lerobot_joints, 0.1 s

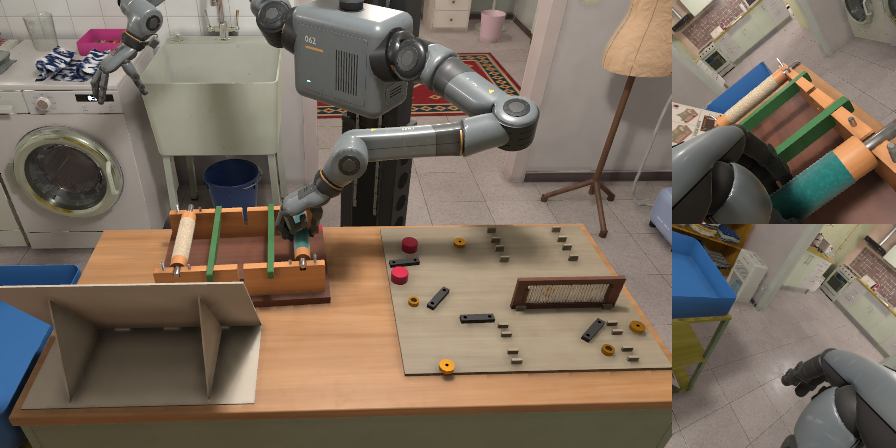R joints 50 135 -73 114 -78 33 -155, 424 -510 224, 0 0 -100, 91 -42 0, 96, tips 17 -13 122, 29 106 123, 6 107 125, -18 107 121. L joints 22 80 -39 133 66 -47 11, 479 183 101, -1 0 -100, -68 74 0, 27, tips 17 -25 123, 25 -68 125, 6 -68 125, -14 -42 56. Torso joints 702. Base. Camera 1203 823 839, -64 -48 -60, -61 80 1
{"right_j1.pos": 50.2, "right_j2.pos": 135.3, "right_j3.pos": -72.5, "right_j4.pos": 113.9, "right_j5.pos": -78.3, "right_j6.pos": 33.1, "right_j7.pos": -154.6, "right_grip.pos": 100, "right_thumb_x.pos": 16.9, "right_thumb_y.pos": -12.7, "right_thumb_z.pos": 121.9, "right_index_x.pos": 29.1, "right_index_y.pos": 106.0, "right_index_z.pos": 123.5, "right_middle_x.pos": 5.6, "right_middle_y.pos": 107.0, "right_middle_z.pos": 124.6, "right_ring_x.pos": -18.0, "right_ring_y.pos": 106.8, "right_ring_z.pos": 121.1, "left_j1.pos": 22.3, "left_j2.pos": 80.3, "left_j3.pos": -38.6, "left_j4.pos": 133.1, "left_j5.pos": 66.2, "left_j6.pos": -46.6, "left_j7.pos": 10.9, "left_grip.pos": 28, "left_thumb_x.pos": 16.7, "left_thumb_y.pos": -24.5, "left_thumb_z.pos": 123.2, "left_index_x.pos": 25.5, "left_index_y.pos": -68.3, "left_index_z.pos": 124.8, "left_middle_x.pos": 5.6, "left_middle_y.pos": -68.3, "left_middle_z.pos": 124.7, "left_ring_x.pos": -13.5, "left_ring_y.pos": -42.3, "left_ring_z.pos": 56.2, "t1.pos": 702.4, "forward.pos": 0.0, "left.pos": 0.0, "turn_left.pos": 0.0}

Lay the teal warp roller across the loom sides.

{"right_j1.pos": 50.2, "right_j2.pos": 135.4, "right_j3.pos": -72.6, "right_j4.pos": 113.9, "right_j5.pos": -78.3, "right_j6.pos": 33.1, "right_j7.pos": -154.7, "right_grip.pos": 100, "right_thumb_x.pos": 16.8, "right_thumb_y.pos": -12.7, "right_thumb_z.pos": 121.9, "right_index_x.pos": 29.1, "right_index_y.pos": 105.9, "right_index_z.pos": 123.5, "right_middle_x.pos": 5.6, "right_middle_y.pos": 107.0, "right_middle_z.pos": 124.6, "right_ring_x.pos": -18.0, "right_ring_y.pos": 106.8, "right_ring_z.pos": 121.1, "left_j1.pos": 22.0, "left_j2.pos": 79.9, "left_j3.pos": -39.0, "left_j4.pos": 132.8, "left_j5.pos": 65.5, "left_j6.pos": -46.4, "left_j7.pos": 10.9, "left_grip.pos": 13, "left_thumb_x.pos": 18.8, "left_thumb_y.pos": -44.4, "left_thumb_z.pos": 117.4, "left_index_x.pos": 24.6, "left_index_y.pos": -57.3, "left_index_z.pos": 121.7, "left_middle_x.pos": 5.6, "left_middle_y.pos": -56.3, "left_middle_z.pos": 120.8, "left_ring_x.pos": -13.4, "left_ring_y.pos": -42.4, "left_ring_z.pos": 56.1, "t1.pos": 702.5, "forward.pos": 0.0, "left.pos": 0.0, "turn_left.pos": 0.0}
